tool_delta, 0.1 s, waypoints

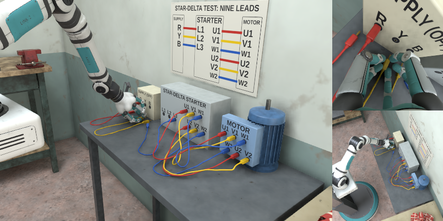R -121 470 1195, 55 73 41, 38 22 -90, 25, tips 0 -21 145, 19 -6 144, 12 17 144, -11 17 144, -19 -8 145. Base. Camera 493, 0 35 94, 100 0 0

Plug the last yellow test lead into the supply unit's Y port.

R498500502500500500475t500522487i472509481m482475480r518473478l529513478 B500500500
